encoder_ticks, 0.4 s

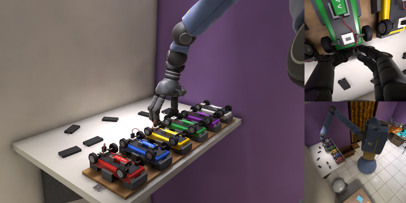R joints 23 128 -74 110 -26 26 60, 280 -860 833, 19 12 -97, 82 53 23, 12, tips 0 -17 176, 15 17 178, -15 17 178. Torso joints 587. Base. Camera 356 108 1231, -4 -95 -31, -100 3 3
2311,3502,1209,3299,1754,2343,2727,12,0,-17,176,15,17,178,-15,17,178,587,0,0,2048

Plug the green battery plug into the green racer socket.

2240,3484,1284,3275,1674,2373,2727,16,0,-21,177,15,17,178,-15,17,178,587,0,0,2047
